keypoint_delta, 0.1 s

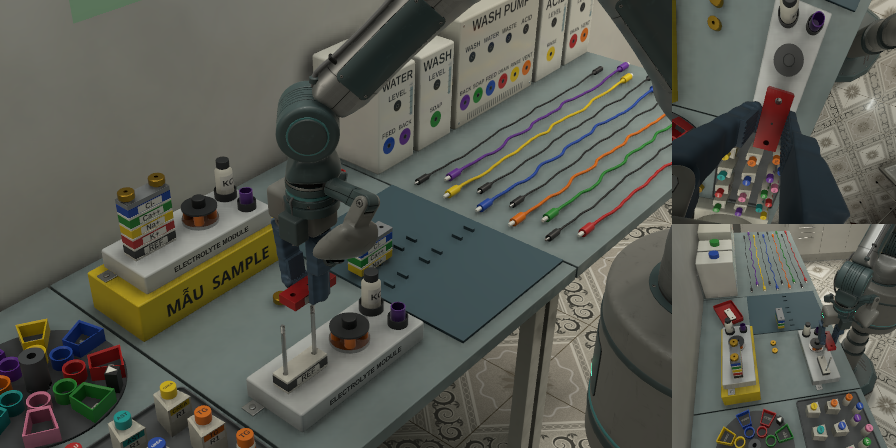R -43 766 1007, 1 100 1, 74 0 -68, 29. Base. Camera 943, -1 55 84, 100 2 0

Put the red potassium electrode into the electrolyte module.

R487513485502499494493499502 B500500500
